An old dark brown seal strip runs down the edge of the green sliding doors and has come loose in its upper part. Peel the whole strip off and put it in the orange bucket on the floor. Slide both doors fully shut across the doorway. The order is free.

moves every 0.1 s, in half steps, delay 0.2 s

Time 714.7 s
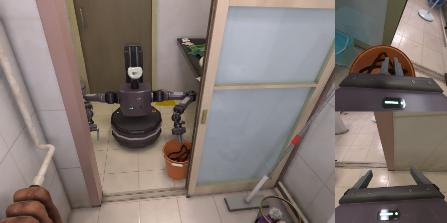C534 R360790563517559421402500479109e307761678 L540798573521562424409485463013e568750688

R476500492497508499500 L431478426486518490496e483462422
R488498496 L429476427486518490500
L429474427487516492500
L429472427487516492500
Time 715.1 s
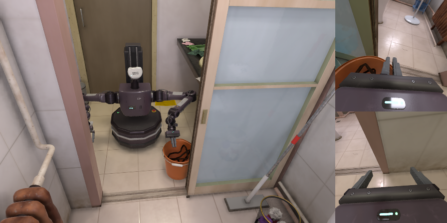C534 R353791560512557419401500486109e307762681 L525793556515552416404489476007e565741671

L431476426486518490500
L431474426486518490500
L432474428486516490493e459480436
L439478438489514491500
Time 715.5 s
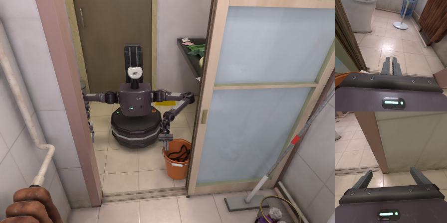C534 R353791560512557419401500486109e307762681 L509787540507542410401494490007e557737655

L447480447490512492500
L464484461492510496500
L479490476495506496500
L492496491
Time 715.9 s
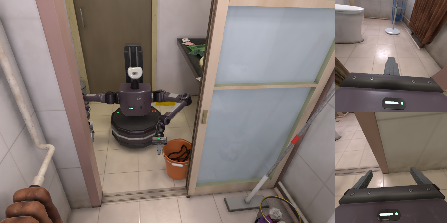C534 R353791560512557419401500486109e307762681 L497783527501536407400500499000e550734645

L497498499
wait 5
R503498501 L503498501
hold
hold
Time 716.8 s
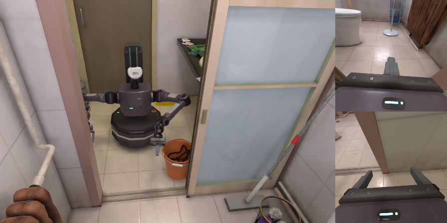C534 R353791560512557419401500486109e307762681 L496783526500535406400501500000e549734644

hold
R500496500 L501498502
R500490500 L501492502
R501484502e500488500 L501486502e500486500
R501478502e500478500 L501480502e499478498
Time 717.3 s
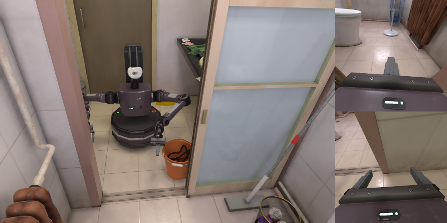C534 R354790560512557419401500485109e307761680 L496782526500535406400501500000e549734644

R501472502e500470500 L501474502e499472498
R500468500e499468498 L500470500e499470498
R500460500e499460498 L500460500e499464498
R501456502e499458498 L501456502e500460500
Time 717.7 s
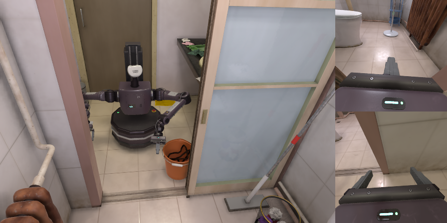C534 R354784560512557419401500486109e307756681 L496777526500535406400501500000e549728644

R501450502e501456497 L501450502e500456500
R501444502e499454496 L500446500e500454500
R500446500e499454496 L500446500e500454500
R500452500e501454497 L501452502e500454500
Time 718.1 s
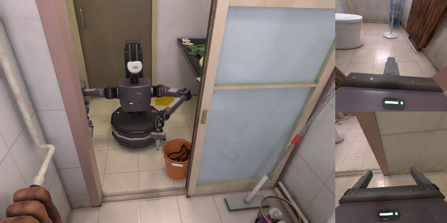C534 R354774560512557419401500485109e307746680 L496766526500535406400501500000e549718644

R501454502e499454498 L501454502e500456500
R501454502e499454498 L501456502e500456500
R501456502e499454498 L501456502e499456498
R499456503e499456498 L501456502e499458498
